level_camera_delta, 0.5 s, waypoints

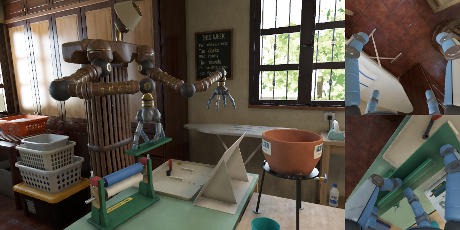R -129 341 1242, 0 100 0, 84 0 -54, 9, tips 0 -15 176, 117 0 177, 0 14 176, -116 0 177. L 396 297 2074, 0 100 0, -47 0 -88, 195, tips 0 110 179, 110 0 179, 0 -110 179, -110 0 179. Base. Camera 596, -1 17 99, 100 4 0

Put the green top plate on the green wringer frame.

R411483323500508500491t500524483i499500500m500463471r500500500 L500500500 B500500500
